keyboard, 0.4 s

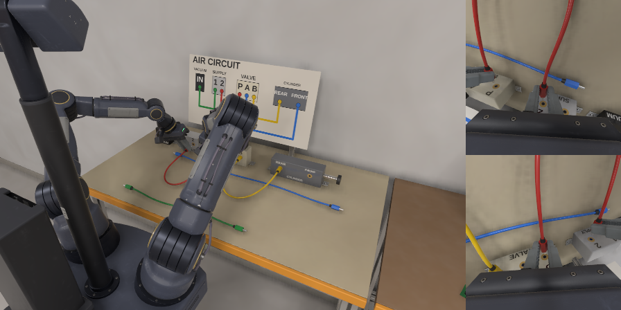R -83 675 1080, -7 87 48, -84 -31 44, 14. L -200 678 1140, 43 88 21, -84 31 44, 14. Base. Camera 728, 0 53 85, 100 1 0

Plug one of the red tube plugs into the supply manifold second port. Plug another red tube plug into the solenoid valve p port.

R> f1 w1 x14 L> f1 w1 x14
